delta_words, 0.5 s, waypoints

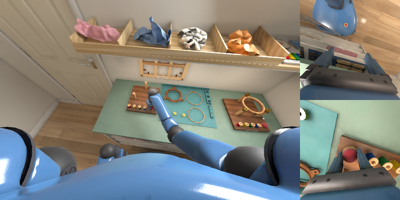R 21 790 433, 0 100 0, -93 0 -37, 44. L -212 788 60, 0 100 0, -100 0 0, 94. Base. Camera 1665, 0 84 55, 100 0 0

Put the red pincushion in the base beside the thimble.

R down 10 close 10 B500500500
